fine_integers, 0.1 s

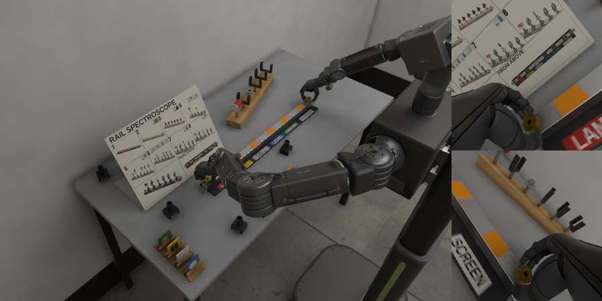R 573 -338 48, -1 0 -100, 96 28 -1, 30, tips 12 19 104, 20 61 106, 5 61 105, -9 34 53, -18 33 48. L 575 332 47, -1 0 -100, -100 -7 1, 29, tips 13 -18 104, 20 -60 105, 5 -61 105, -9 -34 53, -18 -33 48. Base. Camera -100 952 1113, 48 -52 -71, -73 -68 -1
57311,-33840,4758,-18779,-25096,142,2963,1229,1857,10424,1993,6109,10573,525,6052,10538,-856,3372,5317,-1802,3339,4783,57509,33152,4689,22921,-21425,-100,2926,1262,-1849,10416,1982,-6005,10496,508,-6065,10495,-853,-3366,5259,-1796,-3296,4790,0,0,0

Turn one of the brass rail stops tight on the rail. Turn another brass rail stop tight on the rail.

57588,-34016,4771,-14542,-27868,191,3040,1224,1756,10424,1992,6041,10569,528,6075,10545,-855,3365,5438,-1761,3327,4879,57627,33026,4705,26352,-17157,-92,2905,1242,-1861,10416,2001,-6007,10567,508,-6075,10489,-853,-3366,5459,-1748,-3274,4827,3,-1,-1
